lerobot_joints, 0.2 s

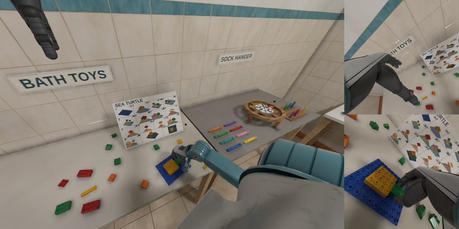R joints -16 27 1 122 16 -62 15, 361 -309 27, 1 0 -100, 100 0 1, 25, tips 15 27 124, 25 67 125, 6 67 124. L joints 122 -5 -57 62 64 -114 59, 470 -31 599, 0 0 -100, -100 0 0, 96, tips 15 12 123, 21 -106 124, 4 -106 125. Torso joints 385. Base. Camera 109 -54 635, 61 -50 -62, -63 -77 0
{"right_j1.pos": -15.8, "right_j2.pos": 26.8, "right_j3.pos": 0.7, "right_j4.pos": 121.7, "right_j5.pos": 16.4, "right_j6.pos": -62.4, "right_j7.pos": 15.1, "right_grip.pos": 26, "right_thumb_x.pos": 15.0, "right_thumb_y.pos": 26.6, "right_thumb_z.pos": 123.9, "right_index_x.pos": 24.6, "right_index_y.pos": 66.6, "right_index_z.pos": 124.8, "right_middle_x.pos": 6.3, "right_middle_y.pos": 66.8, "right_middle_z.pos": 124.5, "left_j1.pos": 121.7, "left_j2.pos": -4.8, "left_j3.pos": -57.2, "left_j4.pos": 62.2, "left_j5.pos": 64.1, "left_j6.pos": -114.0, "left_j7.pos": 58.6, "left_grip.pos": 100, "left_thumb_x.pos": 15.2, "left_thumb_y.pos": 12.0, "left_thumb_z.pos": 123.1, "left_index_x.pos": 21.2, "left_index_y.pos": -105.7, "left_index_z.pos": 124.2, "left_middle_x.pos": 4.1, "left_middle_y.pos": -106.2, "left_middle_z.pos": 125.3, "t1.pos": 385.4, "forward.pos": 0.0, "left.pos": 0.0, "turn_left.pos": 0.0}

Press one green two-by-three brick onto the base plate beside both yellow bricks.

{"right_j1.pos": -15.7, "right_j2.pos": 26.7, "right_j3.pos": 0.2, "right_j4.pos": 119.9, "right_j5.pos": 16.5, "right_j6.pos": -61.2, "right_j7.pos": 14.6, "right_grip.pos": 11, "right_thumb_x.pos": 18.5, "right_thumb_y.pos": 60.7, "right_thumb_z.pos": 110.0, "right_index_x.pos": 22.0, "right_index_y.pos": 48.9, "right_index_z.pos": 119.1, "right_middle_x.pos": 5.4, "right_middle_y.pos": 51.6, "right_middle_z.pos": 118.1, "left_j1.pos": 121.9, "left_j2.pos": -5.1, "left_j3.pos": -57.3, "left_j4.pos": 61.4, "left_j5.pos": 64.0, "left_j6.pos": -113.7, "left_j7.pos": 58.2, "left_grip.pos": 100, "left_thumb_x.pos": 15.2, "left_thumb_y.pos": 12.0, "left_thumb_z.pos": 123.1, "left_index_x.pos": 21.2, "left_index_y.pos": -105.7, "left_index_z.pos": 124.2, "left_middle_x.pos": 4.1, "left_middle_y.pos": -106.2, "left_middle_z.pos": 125.3, "t1.pos": 384.8, "forward.pos": 0.0, "left.pos": 0.0, "turn_left.pos": 0.0}
